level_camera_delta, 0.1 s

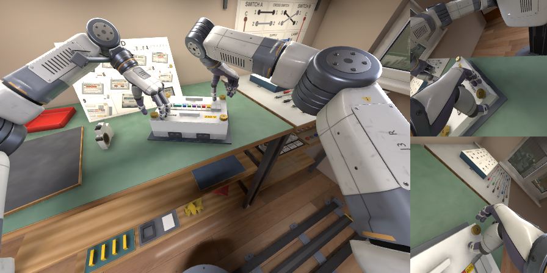R 71 241 529, 0 100 0, 86 0 51, 61, tips 15 9 124, 24 84 126, 7 85 125, -10 41 64, -21 39 59. L -171 241 394, 0 100 0, -95 0 32, 56, tips 15 -11 124, 24 -82 125, 6 -83 125, -10 -40 65, -22 -39 58. Base. Head -2 41. Camera 337, 0 66 75, 100 0 0

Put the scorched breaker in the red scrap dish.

R500496500500500500501t500500500i500500500m500500500r500500502l500500500 L500496500500500500499t500501500i500500500m500500500r500500501l501500502 B500500500
